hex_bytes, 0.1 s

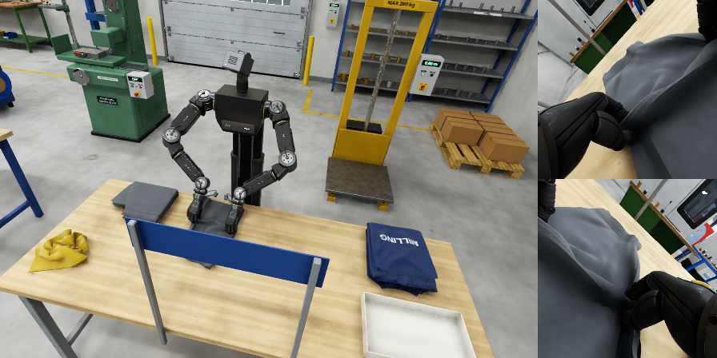R -297 1139 1169, 0 100 -1, -32 -1 -95, 6, tips 13 33 102, 18 52 105, 3 52 105, -11 49 103, -24 49 92. L -120 1140 1110, 0 100 -1, 32 1 95, 4, tips 14 -35 102, 18 -52 105, 3 -52 104, -11 -48 103, -24 -49 92. Base. Camera 1155, 4 58 81, 100 -7 0

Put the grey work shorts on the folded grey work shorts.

7FE7FA7D8800800800FFB8008008008008008008008008008008008008008008008048077D6800800800FFF800800800800800800800800800800800800800800800800800800
